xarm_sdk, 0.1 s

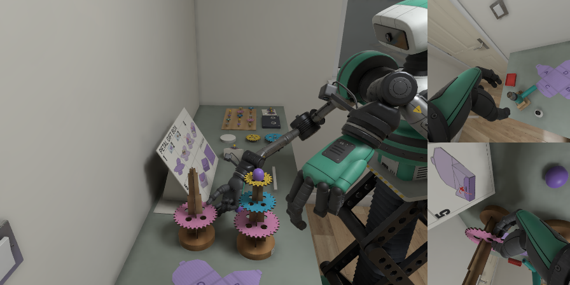R 592 -67 98, 82 57 1, 1 1 -100, 15, tips 15 32 124, 23 62 125, 6 62 125, -10 42 59, -22 41 53. L 459 379 407, 0 -2 -100, -93 -36 0, 59, tips 15 -10 124, 24 -84 126, 6 -84 126, -10 -40 66, -21 -39 60. Base. Camera 676 780 751, -11 -89 -44, -99 14 -3
right.set_servo_cartesian([591.9, -67.0, 97.9, -89.3, 0.2, -55.5])
right.set_gripper_position(133)
right.move_thumb(14.5, 32.0, 123.9)
right.move_index(23.2, 62.0, 124.7)
right.move_middle(5.6, 62.0, 124.8)
right.move_ring(-10.0, 41.7, 58.8)
right.move_little(-21.9, 40.8, 53.1)
left.set_servo_cartesian([458.7, 379.0, 407.0, 179.9, -0.9, -69.0])
left.set_gripper_position(519)
left.move_thumb(15.1, -10.0, 124.4)
left.move_index(23.6, -83.6, 125.5)
left.move_middle(6.0, -83.5, 125.6)
left.move_ring(-9.8, -40.4, 66.2)
left.move_little(-21.5, -39.0, 59.8)
base.move(0.0, 0.0, 0.0)

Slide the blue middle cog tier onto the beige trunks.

right.set_gripper_position(167)
right.move_thumb(14.6, 29.8, 123.9)
right.move_index(23.2, 63.6, 125.3)
right.move_middle(6.1, 63.7, 125.4)
right.move_ring(-10.0, 40.6, 63.5)
right.move_little(-21.3, 39.2, 56.7)
left.set_servo_cartesian([458.7, 378.9, 407.1, 179.9, -0.9, -69.0])
left.set_gripper_position(518)
left.move_thumb(15.1, -10.3, 124.4)
left.move_index(23.6, -83.8, 125.5)
left.move_middle(6.0, -83.7, 125.7)
left.move_ring(-9.8, -40.4, 65.7)
left.move_little(-21.0, -39.0, 59.2)
base.move(0.0, 0.1, 0.0)
